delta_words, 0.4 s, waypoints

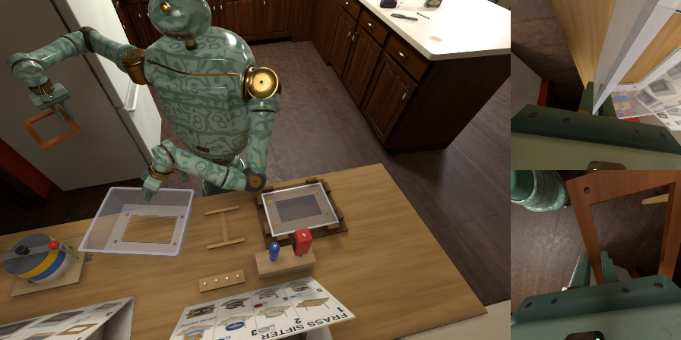R -773 600 760, 0 100 0, -66 0 -75, 20. L -399 718 456, -52 83 -21, -5 -28 -96, 10. Base. Camera 854, -2 78 62, 100 2 0

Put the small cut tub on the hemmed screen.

R right 0 tipaway 0 close 19 L right 75 up 51 away 71 cw 25 tipright 1 close 10 B500500500
